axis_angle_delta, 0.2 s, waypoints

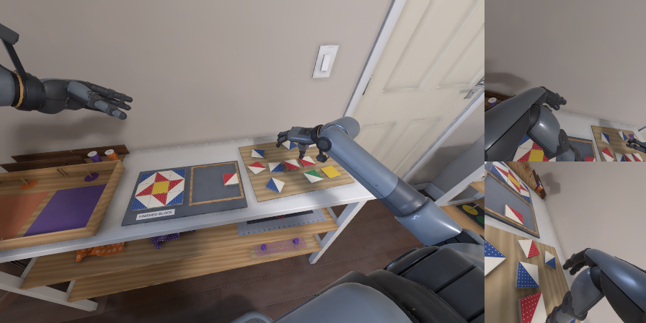R 553 -423 91, 34 -13 -93, 82 52 23, 83, tips 17 -4 124, 28 96 125, 6 97 125, -13 40 66. L 608 78 338, -7 -81 -58, -99 -3 17, 96, tips 17 13 122, 29 -106 124, 6 -107 125, -18 -107 121. Camera 127 -33 530, 68 -29 -68, -39 -92 0

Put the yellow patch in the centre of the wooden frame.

right position: -2.3 -4.1 0.0; rotation: 0.13 -0.05 -0.99 9.1; gripper: 8.4; thumb: 0.0 0.0 0.0; index: 0.0 0.0 0.0; middle: 0.0 0.0 0.0; ring: 0.0 0.0 0.0
left position: 0.0 0.0 0.0; rotation: 0.55 -0.05 0.83 0.1
